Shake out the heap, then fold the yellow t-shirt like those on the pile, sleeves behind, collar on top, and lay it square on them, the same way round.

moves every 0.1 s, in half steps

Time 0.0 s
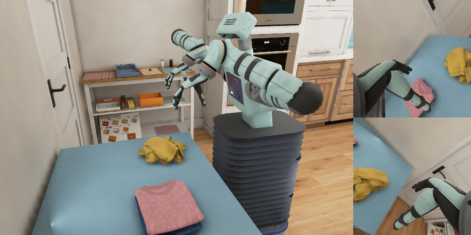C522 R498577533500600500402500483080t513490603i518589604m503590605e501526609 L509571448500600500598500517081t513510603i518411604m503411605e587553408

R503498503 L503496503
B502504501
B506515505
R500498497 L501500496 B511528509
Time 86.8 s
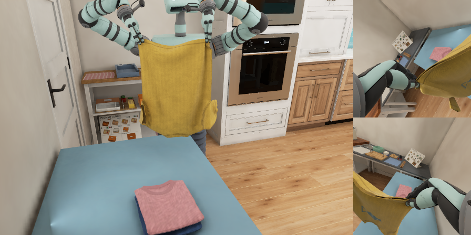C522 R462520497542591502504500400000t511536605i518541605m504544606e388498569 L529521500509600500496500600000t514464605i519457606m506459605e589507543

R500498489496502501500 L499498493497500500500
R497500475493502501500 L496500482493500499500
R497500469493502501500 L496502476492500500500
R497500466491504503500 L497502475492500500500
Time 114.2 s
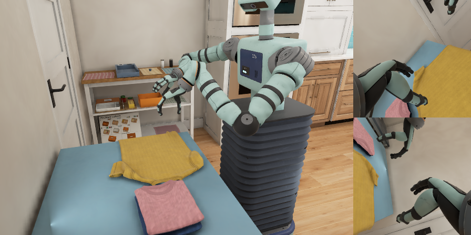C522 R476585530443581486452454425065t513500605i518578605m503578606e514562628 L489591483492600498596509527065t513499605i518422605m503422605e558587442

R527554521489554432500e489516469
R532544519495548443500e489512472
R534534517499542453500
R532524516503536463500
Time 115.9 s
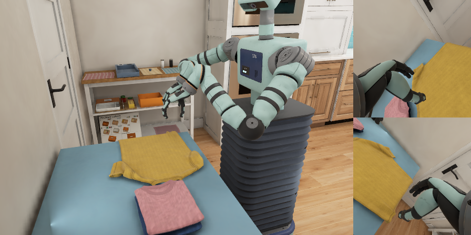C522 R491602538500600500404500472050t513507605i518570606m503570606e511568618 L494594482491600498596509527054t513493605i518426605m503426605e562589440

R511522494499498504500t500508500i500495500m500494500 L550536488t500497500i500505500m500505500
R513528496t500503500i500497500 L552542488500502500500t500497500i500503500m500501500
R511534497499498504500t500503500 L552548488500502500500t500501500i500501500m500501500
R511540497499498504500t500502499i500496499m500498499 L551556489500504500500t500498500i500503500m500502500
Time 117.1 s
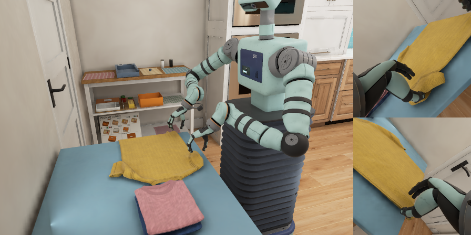C522 R495634536494600498405493469036t513515605i518563606m503563606e521585619 L518632477491600498597509522045t513489604i518432605m503432605e596599428

R504540501 L508540500
R503520500 L506520500
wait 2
R501496501
hold
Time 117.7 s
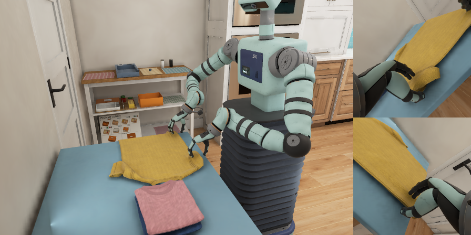C522 R495640536494600498405493469036t513515605i518563606m503563606e523587619 L519638476491600498597509522045t513489604i518432605m503432605e597600428

hold
R501498501 L501496501
hold
R501496501
R501496501 L501498501
hold
R501500501 L501500501
R501504501 L501508501
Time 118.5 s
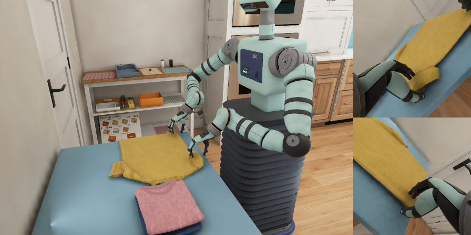C522 R495640537494600498405493469036t513515605i518563606m503563606e523587619 L519638477491600498597509522045t513489604i518432605m503432605e597600428

R501510501 L501514501
R503512500 L503516500
R503510500 L501514499
L500506500
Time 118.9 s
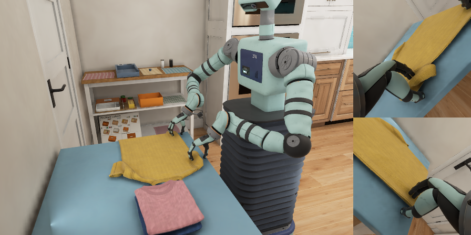C522 R495643537494600498405493469036t513515605i518563606m503563606e523588619 L519642476491600498597509522045t513489604i518432605m503432605e598600429

L501500501
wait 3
R500498500
R500500500 L501498501
R501502501 L501502501
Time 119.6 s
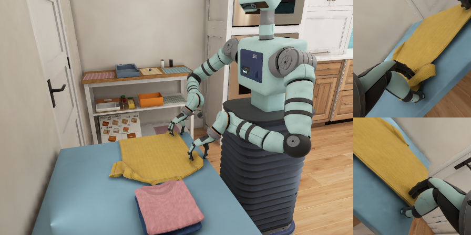C522 R495643536494600498405493469036t513515605i518563606m503563606e523588619 L519642477491600498597509522045t513489604i518432605m503432605e598601429

R501504501 L501504501
L501502499
R501504501
hold
hold
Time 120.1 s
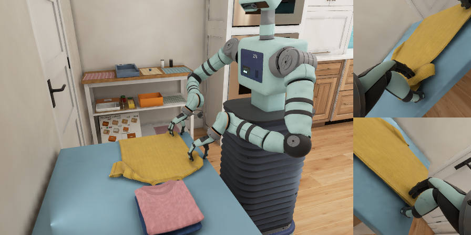C522 R495643537494600498405494469035t513515605i518563606m503563606e523588619 L519643477492600498597509522045t513489604i518432605m503432605e598601429

R500504500t500504500i500495500m500495500 L500502500t500496500i500504500m500504500
R497504500t500505500i500494500m500494500e494496497 L497500500t500495500i500505500m500505500
R496504499i500494500m500494500 L496500499t500495500i500505500m500505500
R493504499t501506500i500494500m500494500 L494500497t500495500i500505500m500505500
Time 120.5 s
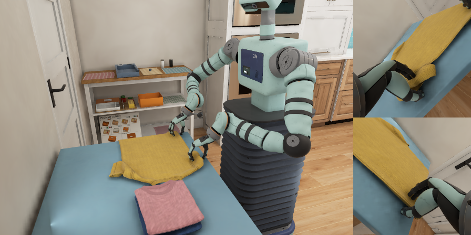C522 R495643536494600498405494469030t512515605i518557606m503557606e522587618 L519643477492600498597509522038t513487604i518437605m503437605e598601429

R493504499i500494500m500494500 L496500499i500505500m500505500
R493504499t501507500i500494500m500494500 L494500500t500496500i500505500m500505500
R494502500t501508499i500494499m500494499 L494500500t500496500i500505500m500505500
R494502500t500509499i500494499m500493499 L496500499t500495500i500505500m500505500
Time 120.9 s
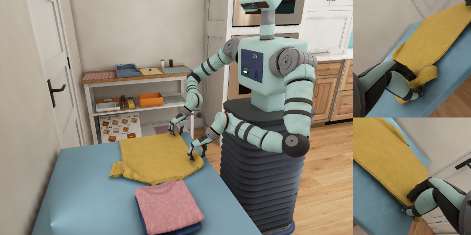C522 R494643536494600498405494469021t512518605i518551605m503551606e522587618 L518643476492600498597509522030t513484604i518442605m503442605e597601429

R494502500i500494500m500494500 L496500499t500495500i500505500m500505500
R496502499t500507500m500495500 Lt500495500i500505500m500505500
R496500499t500506500i500495500m500495500 L499500499t500495500i500505500m500505500
R496500499t500506500i500494500m500494500 L499500499t500495500i500506500m500505500
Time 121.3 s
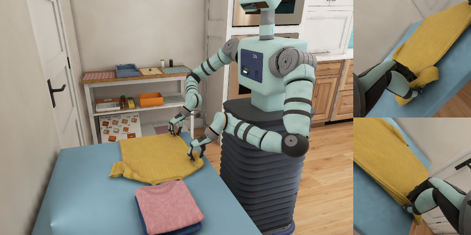C522 R493643535494600498405494469006t512525605i518544606m503544606e522587617 L516643476491600498597509522018t513479605i518448606m503448605e596600429

Rt500507500i500495499m500494500 L496500499t500495500i500506500m500505500
Rt500507500i500495499m500495500 Lt500495500i500506500m500506500
R501502501t500508500 L499500499t500494500i500507500m500505500
Rt501510497i499495498m501496498 L499500499t500494500i500507499m500506500
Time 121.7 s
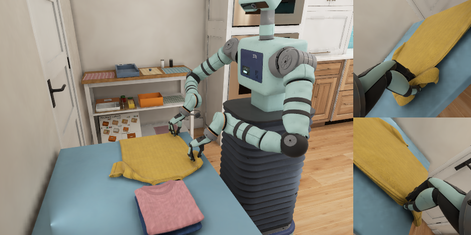C522 R492643535494600498405493469001t512527606i518541605m503540606e522587617 L516643476491600498597509522009t513474605i518454606m503453606e596600429

Rt502521492i498487494m501492496 Lt500493499i500508498m500506499
Rt504531486i497481490m502489494 L500502500t500492499m500507499
Rt504533484i497480489m502489493 Lt500495499i500503499m500502499
Lt501484495i499509496m501505497
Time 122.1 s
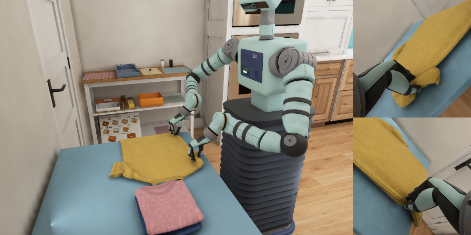C522 R492643535494600498405493469000t513529605i518540605m502539606e522587617 L515643476491600498597509522004t513474606i518458606m503457606e595600429

Lt503473489i498516492m501509495
Lt504467485i497520490m501511494
hold
hold
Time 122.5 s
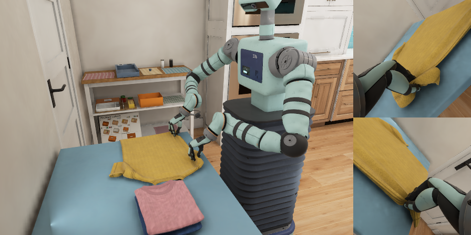C522 R492643535494600498405493469000t513529605i518540605m503539605e522587617 L515643476491600498597509522001t513472605i518459605m506458605e595600429

hold
hold
R500492500500500497500 L499490499501498496500
R497484500501500493500 L496480499501496493500e483494500
R494482500503500492500 L493474499501496493500
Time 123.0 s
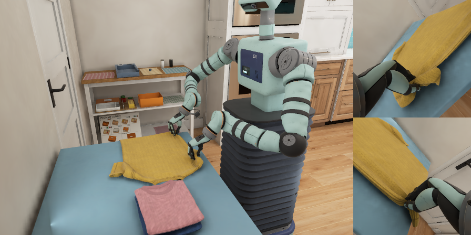C522 R492642535496600498405496469000t513530605i518540605m503539605e521586617 L515641476494600499597506524001t513472605i518459605m506459605e594600429

R493480499503500492500 L493472499503496492500
R492478497503500492500 L489470497502498490500
R489476497503500492500 L484470496502500490500
R484476496503500492500 L479470496503500489500
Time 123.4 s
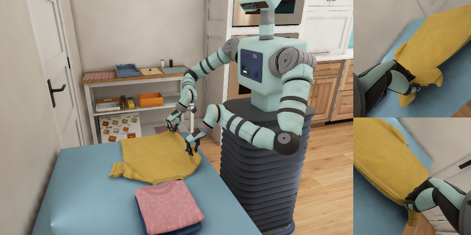C522 R490638535503600501405503469000t513530605i518540605m503539605e518583616 L512635475501600500597499525001t513472605i518459605m506459605e589598430

R479478493504500490500 L473472493503500489500
R475478491504500490500 L466474491503498489500
R475480491503500489500 L463476491503498489500
R473486490503500489500 L463482491503500489500
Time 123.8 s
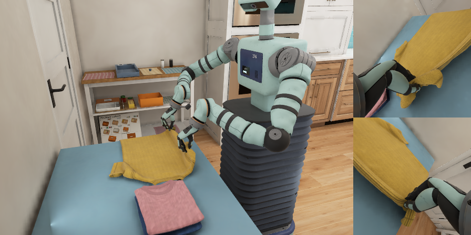C522 R485633533511599503406512469000t513530605i518540605m503539605e514579613 L505630473511599503596489526000t513472605i518459605m506459605e580595431

R470490490503500489500 L461488488503500489500
R470492490503500489500 L458492488504500490500
R470496490506500489500 L459496490503500489500
R470500490504500490500 L462502490503500489500
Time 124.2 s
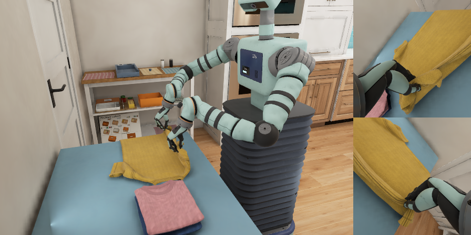C522 R478632531520598507407521470000t513530605i518540605m503539605e510576607 L496629471520598505594479526000t513472605i518459605m506459605e571592433

R472502491503500489500 L465506490503500489500
R479508493503500489500 L472512491503500489500
R483512494504500490500 L477516494503500492500
R489512497503500492500 L482518496503500492500
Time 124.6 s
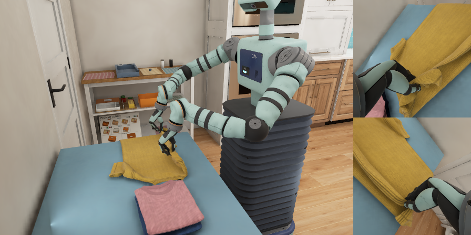C522 R472635529529595509409531471000t513530605i518540605m503539605e509575601 L489632469529595508592470525000t513472605i518459605m506459605e564589437

R493512499503500492500 L489520497503500492500
R494514497503500492500 L493520499503500492500
R496514499501500493500 L497520497501500493500
R500508500 L500512500501500496500
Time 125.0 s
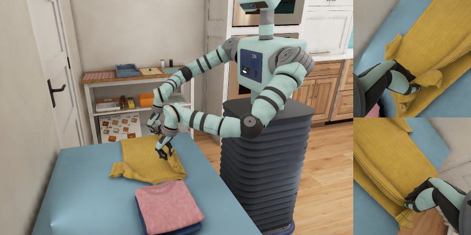C522 R471638529535593511412537471000t513530605i518540605m503539605e509576597 L487637468535593510590463524000t513472605i518459605m506459605e561588440

hold
hold
hold
hold
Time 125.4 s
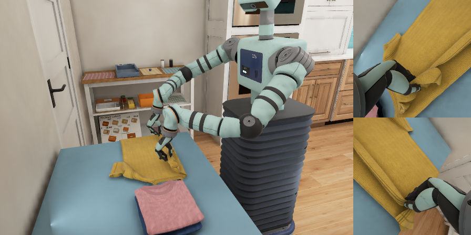C522 R471639529536593511412537471000t513530605i518540605m503539605e509576597 L487638468536593510590463524000t513472605i518459605m506459605e561588441

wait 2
R501496501501500499500
hold
R503498500
hold
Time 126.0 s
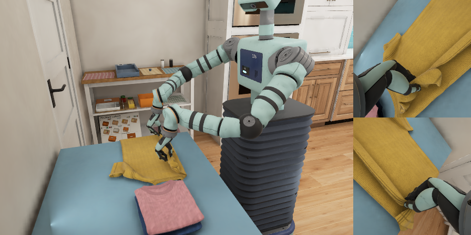C522 R471639529536593511412538471000t513530605i518540605m503539605e509576597 L487638468536593510590463524000t513472605i518459605m506459605e561588441

hold
hold
hold
R507496501 L507496501 B502500500
R511496503 L511496503 B505500500
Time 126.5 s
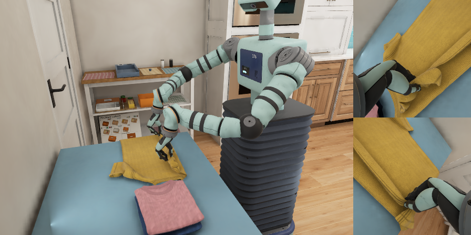C522 R471639529536593511412538471000t513530605i518540605m503539605e508576597 L487638468536593510590463524000t513472605i518459605m506459605e561589440

R514498506 L514498506 B507500500
R517498506 L517500506 B509500500
R523498506 L521498507 B511500500
R525498509 L527496507 B512500500
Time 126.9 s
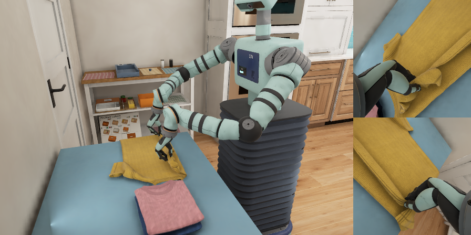C522 R471639529536593511412538471000t513530605i518540605m503539605e505577598 L487638468536593510590463524000t513472605i518459605m506459605e560590438

R528498509e500496514 L530496507 B513500500
R530496507 L531498509 B515500500
R528496509 L530498510 B515500501
R530498510 L528498509 B515500501
